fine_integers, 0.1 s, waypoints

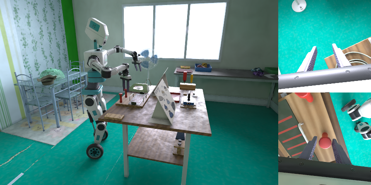R 379 -234 106, 0 0 -100, -68 73 0, 51. L 530 400 196, 24 37 -90, 82 -57 -1, 52. Base. Camera 479 -2008 679, 2 95 -32, 100 -2 0
37886,-23355,10630,11465,-29235,-48,5098,52974,40042,19603,-25353,-13246,-5857,5177,0,0,0

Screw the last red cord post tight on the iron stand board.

37866,-23354,10672,11394,-29261,-42,1098,52924,40001,19629,-25352,-13246,-5857,5177,-8,-58,0
